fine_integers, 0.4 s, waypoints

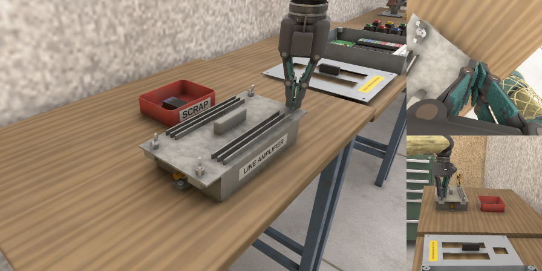R 604 -332 90, 0 0 -100, -98 -19 0, 3. Camera 466 253 352, 44 -73 -52, -86 -51 -1
60410,-33241,8999,24228,-19973,8,300

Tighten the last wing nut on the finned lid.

60442,-33208,9160,26135,-17419,8,3500
